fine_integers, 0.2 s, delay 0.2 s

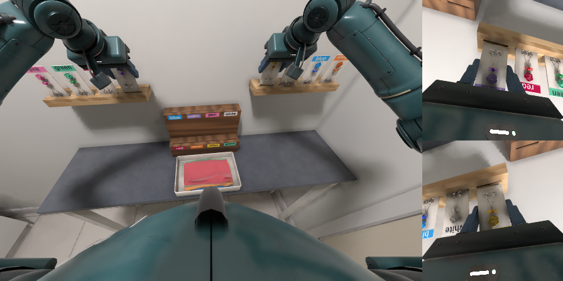R 590 -194 364, 65 7 -75, -10 99 0, 55. L 538 261 367, 66 6 -75, -11 99 -1, 55. Base. Head 0 48. Camera 108 0 545, 67 0 -74, 0 -100 0
58952,-19442,36421,-1201,24224,510,5457,53845,26071,36704,-1329,24107,362,5456,0,0,0,4,8359

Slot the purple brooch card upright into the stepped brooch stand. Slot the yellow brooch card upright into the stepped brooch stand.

58850,-19443,37218,-1193,24220,502,5185,53850,26054,37473,-1340,24095,364,5178,3,-21,-1,-6,8333
